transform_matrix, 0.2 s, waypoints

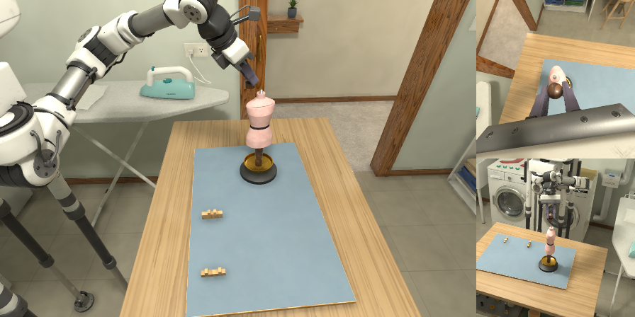R 707 279 366, 46 28 -84, 50 -86 -1, 26. Base. Camera 728 -407 680, -6 75 -65, 100 7 -2
matrix: 0.731 0.503 0.462 0.707 0.417 -0.864 0.281 0.279 0.541 -0.013 -0.841 0.366; gripper: 0.026
base: 0.000 0.000 0.000

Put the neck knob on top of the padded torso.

matrix: 0.725 0.508 0.466 0.709 0.420 -0.861 0.286 0.280 0.546 -0.011 -0.838 0.366; gripper: 0.000
